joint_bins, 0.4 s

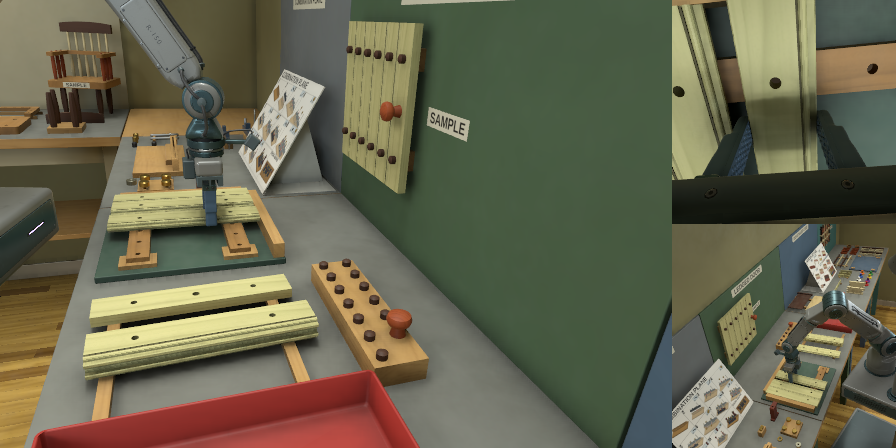R joints -57 39 -30 115 34 34 -8, 441 250 853, 0 0 -100, 21 -98 0, 55. Torso joints 526. Base. Camera 581 -661 1212, 11 92 -38, 99 -10 5

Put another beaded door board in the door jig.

128 128 128 127 127 128 128 163 128 128 128 128
